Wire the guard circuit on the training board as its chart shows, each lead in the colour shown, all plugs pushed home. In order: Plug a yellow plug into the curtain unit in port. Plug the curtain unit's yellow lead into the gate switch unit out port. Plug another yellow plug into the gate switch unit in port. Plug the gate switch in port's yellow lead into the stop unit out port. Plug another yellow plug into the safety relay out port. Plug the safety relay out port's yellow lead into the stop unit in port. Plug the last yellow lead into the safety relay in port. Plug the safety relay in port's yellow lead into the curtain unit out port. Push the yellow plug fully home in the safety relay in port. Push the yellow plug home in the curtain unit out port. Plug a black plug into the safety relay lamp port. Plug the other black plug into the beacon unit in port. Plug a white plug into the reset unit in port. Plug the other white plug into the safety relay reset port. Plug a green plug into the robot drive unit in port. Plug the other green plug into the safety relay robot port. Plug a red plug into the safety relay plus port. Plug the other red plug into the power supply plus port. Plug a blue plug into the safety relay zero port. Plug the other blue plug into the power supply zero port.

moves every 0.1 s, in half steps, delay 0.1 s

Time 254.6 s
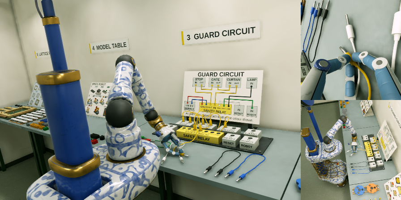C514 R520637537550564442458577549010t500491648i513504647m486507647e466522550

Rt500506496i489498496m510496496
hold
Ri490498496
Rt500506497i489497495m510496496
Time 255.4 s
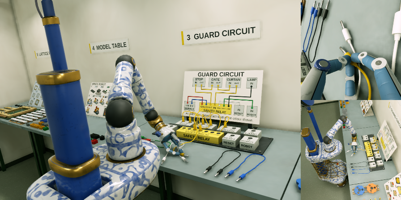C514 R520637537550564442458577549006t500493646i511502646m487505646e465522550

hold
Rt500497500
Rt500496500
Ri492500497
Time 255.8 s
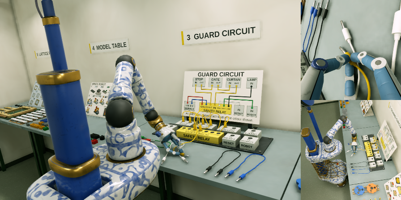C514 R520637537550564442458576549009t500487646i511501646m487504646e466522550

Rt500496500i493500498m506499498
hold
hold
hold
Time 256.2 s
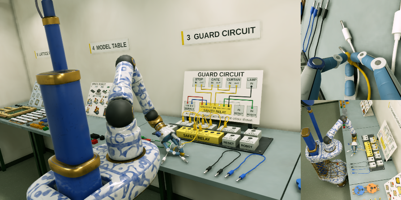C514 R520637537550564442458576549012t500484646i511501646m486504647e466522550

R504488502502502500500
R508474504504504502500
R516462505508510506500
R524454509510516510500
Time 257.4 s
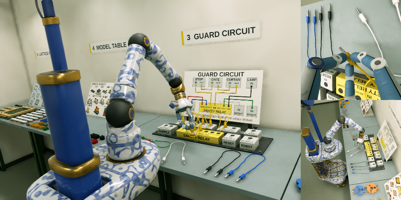C514 R539604546513589457475545586012t500483646i511501647m486505647e488498525

R545428520524528505500
R547430520524526505500
R551436520526526503500
R555440521526528501500
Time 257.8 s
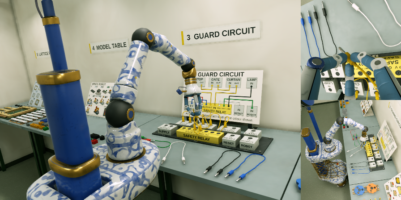C514 R547590550503596471490529595012t500483646i511501646m486505647e491495519

R561452527526528501500
R568464531526528501500
R574474532526528497500
R578480534526528495500
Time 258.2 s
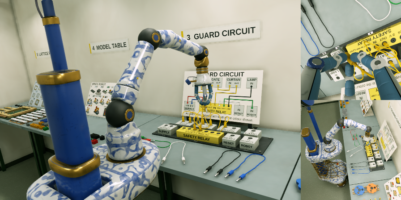C514 R563579558499600492513508599012t500483646i511501646m486505647e500498516

R582482536528528495500
R582484538528528493500
R580484538526528491500
R580486538525526489500
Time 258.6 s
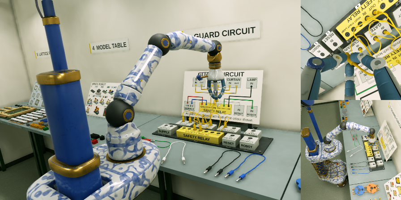C514 R578576565503600509531490595012t500483646i511501646m486505647e508503516

R580488536525526487500
R574494536521526489500
R564510533517522489500
R551532528512518491500
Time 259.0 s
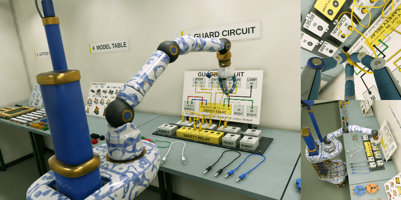C514 R597574574514596525548472583012t500483646i511501646m486505647e518514518

R535558518506512496500
R519582511500506500500
R508594506496504500500e509536522
R502594502e505528520
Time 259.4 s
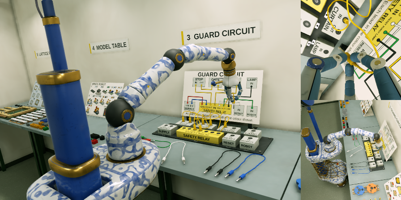C514 R602587577516596525553470579012t500483646i511501646m486505647e522521520

R498582498504500496500e498506506
R496564494512500493500e494482492
R494546490519500487500
R491534488525500483500
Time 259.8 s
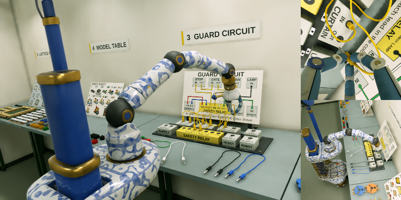C514 R602604577519594530552465578012t500483646i511501646m486505647e522523521

R489526488529500481500
R491522488529500481500
R494512492519500487500
hold
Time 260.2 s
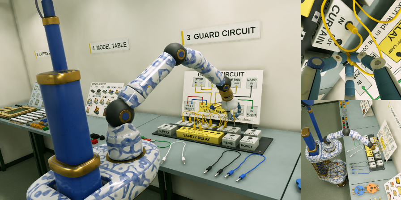C514 R601610575532582548546442568012t500483646i511501646m486505647e523513509

hold
hold
R498508502
R496516506
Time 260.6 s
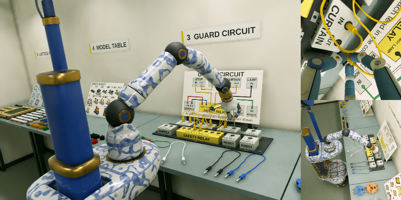C514 R600610575532581548546442567012t500483646i511501646m486505647e524513508

R496518504
R498514502
R500510500
R500508500
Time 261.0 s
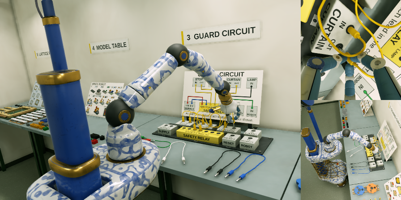C514 R600614576532581548546442567012t500483646i511501646m486505647e525515509

R498510496
R498512494
R498508496
hold
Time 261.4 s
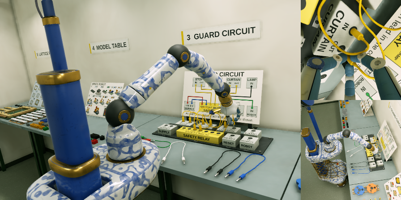C514 R600615575532581549546442567012t500483646i510501646m486505647e526516508

hold
hold
hold
R500500500
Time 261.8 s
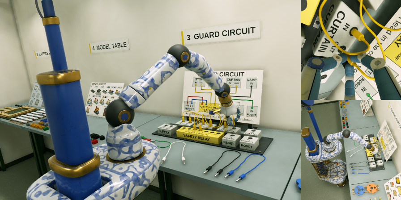C514 R600615575532581549546442567012t500483646i510501646m486505647e526516508

hold
hold
hold
hold
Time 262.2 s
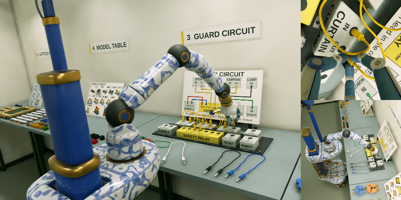C514 R600615575532581549546442567012t500483646i510501646m486505647e526516508

hold
hold
Ri505507500m499504499
Rt500498501i508510500m497506500
R500502500i508511500m497506500
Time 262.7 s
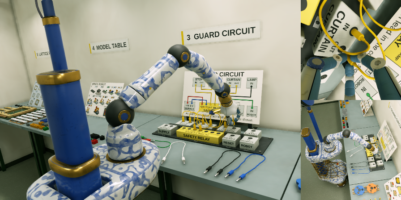C514 R600615575532581549546442567015t500483646i512504646m485507647e526516508

Rt500498500i507508500
Ri506505501m499500500
Rm500499500
Ri503500501
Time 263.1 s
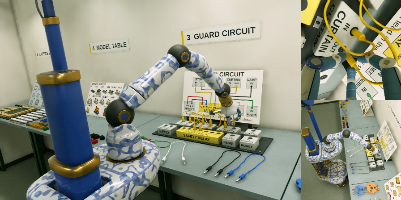C514 R600616575532581549546442567025t500481646i518513646m483511647e526516508

R500498500m501499500
R500496500498500500500i502498501
R500492502490500504500i501498501
R502490502481500513500i500498501
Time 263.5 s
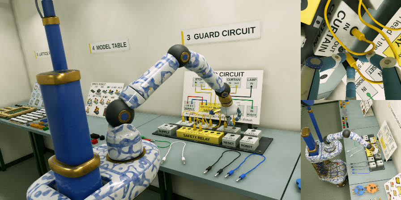C514 R600615574531582547546443568025t500481646i519512646m483510647e525516510

R504486504477500515500i500498501
R504486502475500515500i498498500
R504488502475500515500i497499499
R506490504475500515500
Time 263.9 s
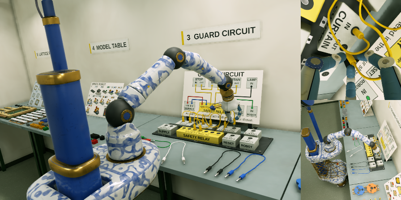C514 R600613575523591535551459576024t500481646i519510647m483510647e522520519

R506492502475500517500
R504494502477500515500
R502498502484500509500
hold
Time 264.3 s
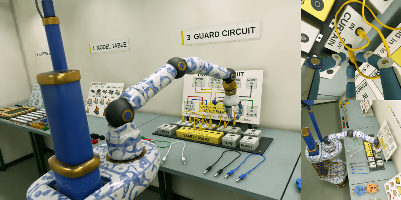C514 R600611575511598516554481582023t500481646i517510646m483510647e525534525

hold
R502500498500500500500
hold
R500498500
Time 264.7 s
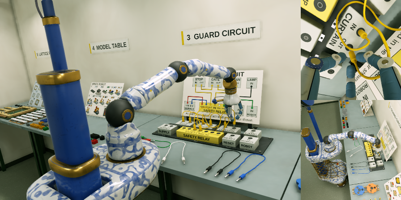C514 R601612574510598514555483582023t500481646i517510646m483510647e525535525

hold
hold
hold
R506500508t500504500i497498500m505497499
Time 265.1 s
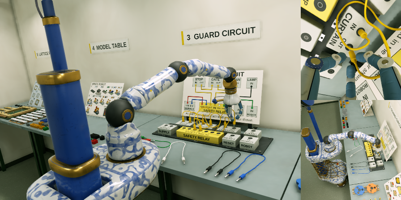C514 R601611574510598514555483582023t500481646i517510646m483510647e525535525

R513500513i496497500
R510500510t500504500m505497500
R502500504t500504500i496498500m504498500
R498500500t500504500i496498500
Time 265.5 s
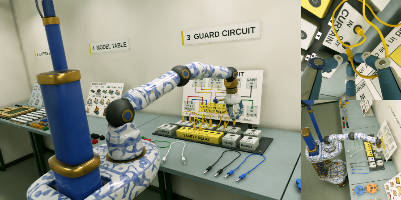C514 R602611576510598514555483582012t500486646i513507647m489506647e527540526

R496500498t500505498i492496496m507496496
R496498496t500501500i498499500m501499500
R496498496t500503499i495497498m505497498
R496500496t500508496i488494493m512494493
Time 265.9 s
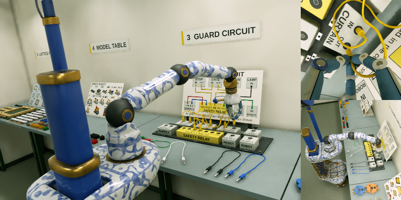C514 R602611576510598514555482582005t500489646i510505646m491505646e526538526

R494502496t500513493i483491489m517491489
R494504494t500498502i501502502m498502502
R494508494t500498501i499501500m501501500
R496514496t500502499i494498497m506498497
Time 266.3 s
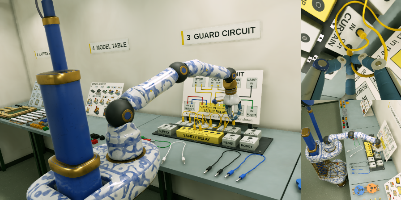C514 R600612575510598515555482582003t500491646i509504646m491504646e525535526

R498522498m507497497
R498526500t500498501i501501501m499502501
R498532498t500497502i501502502
R500538498i501502502
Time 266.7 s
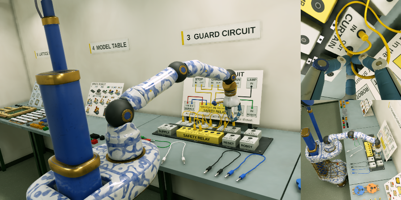C514 R600615575510598515555482582004t500491645i509505646m491505646e525535526

R498530498m500500501
R498528500
hold
Rt500501500
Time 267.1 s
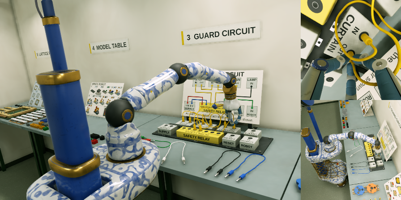C514 R600619575510598515555482582007t500489647i509506647m490506647e526537526

Ri500499501m501499501
Rt500498500i503501501m498500501
R500508500t500491499i509504500m492504500
R500504500t500488500i514507500m488506500
Rt500491500i513507499m487507500
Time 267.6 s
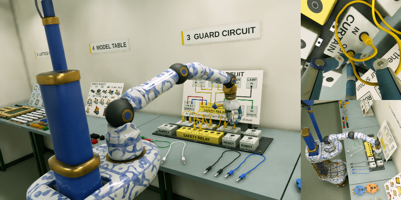C514 R600619575510598515555482582016t500484646i514508647m487508646e526537526

R498498500i505503500m493504500
R498494498i499500500m499500500
R500488498500502502500m502499500
R493464488498502502500
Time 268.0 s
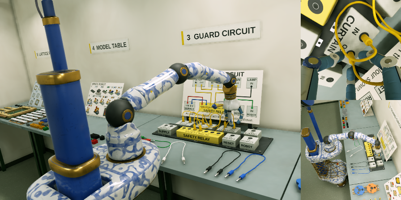C514 R600618574510598514555483582032t500477647i521512647m478512647e526537526

R485446475494502504500
R472446457488502509500
R463464440485502511500
R454478426481504513500
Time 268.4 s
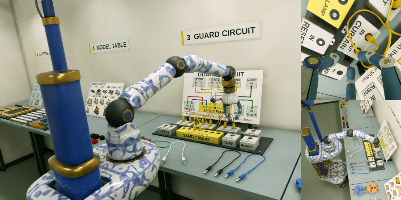C514 R596609567506599509557489582030t500477647i520512647m480512647e523529525

R448486418477504517500e476462497
R448496418475504519500
R448506418475504519500
R448516420473504521500
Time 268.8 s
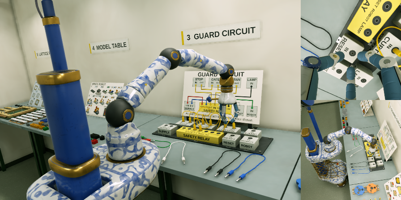C514 R583607547493599491559511580030t500477647i520512647m480512647e517518523

R450522422471504523500
R452528424469504524500
R452532426469504524500
R454534426469502524500
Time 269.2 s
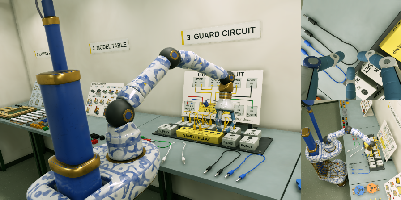C514 R572613530477593471558537573030t500477647i520512647m480512647e518520524

R454534426469502524500
R454534426471504523500
R454534428471504523500
R457534430473502521500e511540515
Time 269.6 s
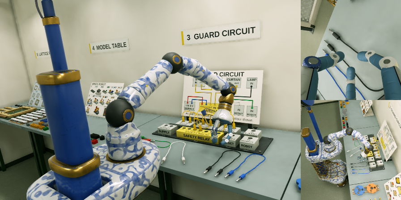C514 R562620514461579453551561561030t500477647i520512647m480512647e521526526

R457536434477502519500
R461536440481502517500
R467534446483502515500
R480522467
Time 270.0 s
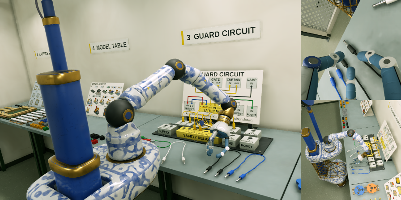C514 R553628500450565443543576550030t500477647i520512647m480512647e523534528

R494506490496500502500
hold
hold
R489514486
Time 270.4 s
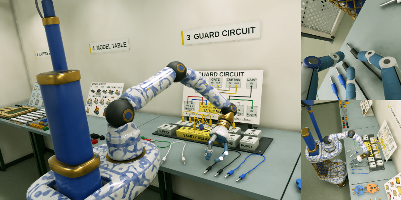C514 R552628499450564442542577548030t500477647i520512647m480512647e523535528

R479528475
R481530479
R489528488
R496524496
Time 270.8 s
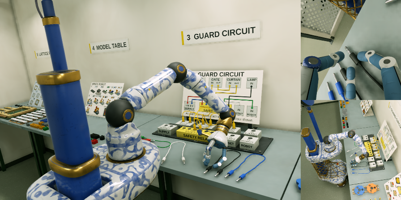C514 R549634495450564442542577548030t500477647i520512647m480512647e524536528

R500518498
R500510500
hold
Ri501505501m499505502
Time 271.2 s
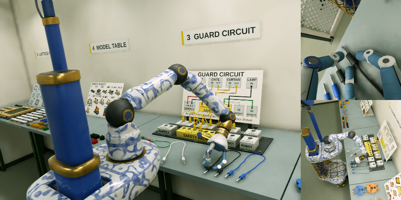C514 R549637495450564442542577548027t500477647i519508646m481508645e524538528

Ri501506501
Rt500503500i498503501m502504501
Rt500505500i496501501m504502501
Rt500505500m504501501
Rt500505500i496501501m504501501
Rt500505500i495501501m505501501
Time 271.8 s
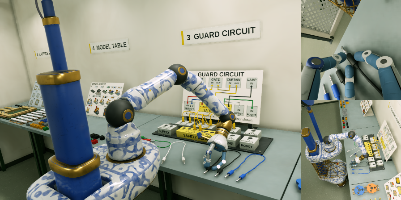C514 R549637495450564442542577548018t500483647i516506646m484506646e524538528

Rt500505500i495501501m505501501
Rt500505500i495500500m505500500
Rt500505500i499502500m501503500
Rt500505500
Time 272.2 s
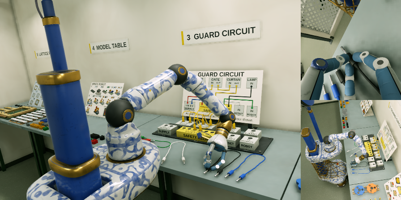C514 R549637495450564442542577548011t500489647i513505647m487505647e524538528

Rt500501499i496501499m504501499
R500502500t500504498i491498497m509498497
Rt500507496i487495494m513495494
Rt500508495i486495493m514495493
hold
Rt500507496m513496494
Rt500506497
hold
Rt500497500
Ri492498496m508498496
Rt500497499
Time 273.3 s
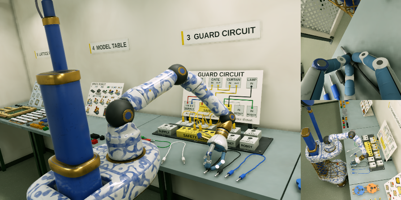C514 R549637495450564442542577548008t500490646i512503646m488503646e525538528

Rt500496500m508499497
Rt500496500
Rt500496500
hold
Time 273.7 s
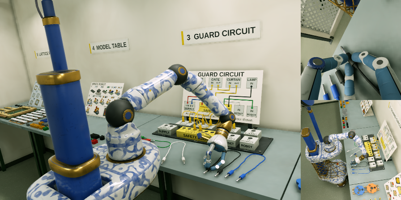C514 R549637495450564442542577548012t500485645i513503646m487503646e525538528

hold
hold
hold
R502486502502500498500
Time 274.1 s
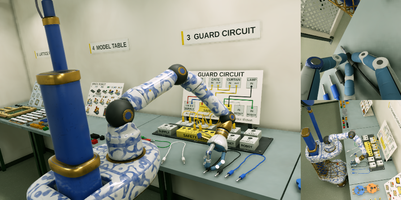C514 R549637495450564442542577549013t500483645i512503646m487503647e525538528

R502472508506502496500
R505462516510504492500
R509454524513506487500
R514446533519508481500
